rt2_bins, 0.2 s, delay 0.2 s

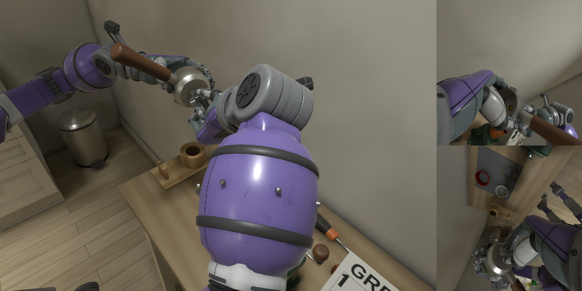R 519 -5 366, 0 100 0, -18 0 -98, 8, tips 13 32 124, 24 52 125, 10 58 126, -10 40 59. L 515 48 378, -1 -100 0, -100 1 9, 64, tips 13 -11 124, 22 -88 125, 5 -91 125, -12 -87 121. Base. Camera 346 -409 646, 34 67 -66, 89 -46 -1

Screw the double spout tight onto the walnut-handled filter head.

0 128 121 128 129 113 128 233 125 114 132 130 134 130 131 137 132 128 128 129 129 128 128 127 143 128 125 128 128 128 128 128 128 128 128 128 128 128 128 128 128 128
